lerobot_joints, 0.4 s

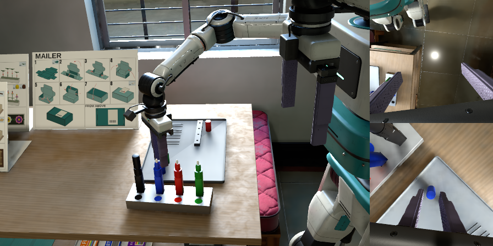R joints 88 34 -109 71 -85 71 17, 556 -247 835, 0 0 -100, 33 -94 0, 34. L joints 153 48 -113 114 -43 99 -119, 310 207 1200, 0 0 -100, 0 100 0, 128. Torso joints 379. Base. Camera 599 831 1591, -10 -86 -51, -99 16 -7
{"right_j1.pos": 88.3, "right_j2.pos": 34.2, "right_j3.pos": -108.6, "right_j4.pos": 71.4, "right_j5.pos": -85.0, "right_j6.pos": 71.3, "right_j7.pos": 17.2, "right_grip.pos": 26, "left_j1.pos": 153.4, "left_j2.pos": 47.9, "left_j3.pos": -113.0, "left_j4.pos": 114.0, "left_j5.pos": -42.8, "left_j6.pos": 98.8, "left_j7.pos": -118.8, "left_grip.pos": 100, "t1.pos": 379.0, "forward.pos": 0.0, "left.pos": 0.0, "turn_left.pos": 0.0}

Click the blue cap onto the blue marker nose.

{"right_j1.pos": 86.7, "right_j2.pos": 33.2, "right_j3.pos": -110.4, "right_j4.pos": 70.0, "right_j5.pos": -85.0, "right_j6.pos": 68.3, "right_j7.pos": 17.0, "right_grip.pos": 26, "left_j1.pos": 153.4, "left_j2.pos": 47.9, "left_j3.pos": -113.0, "left_j4.pos": 114.0, "left_j5.pos": -42.8, "left_j6.pos": 98.8, "left_j7.pos": -118.7, "left_grip.pos": 100, "t1.pos": 379.3, "forward.pos": 0.0, "left.pos": 0.0, "turn_left.pos": 0.0}
